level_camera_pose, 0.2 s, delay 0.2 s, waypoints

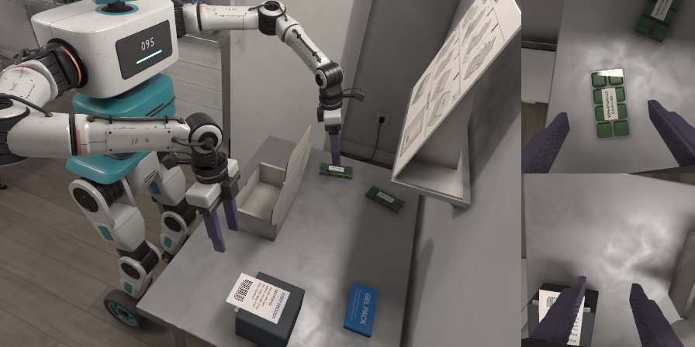R -45 604 505, 16 98 -8, 40 1 92, 56. L 277 654 912, 25 97 -3, -14 0 -99, 100. Base. Camera 741, 3 64 77, 100 -5 0
R489651376516598492540501592056 L569663478525597497486500401100 B500500500

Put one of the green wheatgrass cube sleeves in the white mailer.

R489651376516598493540500592056 L570664478526596497484501401100
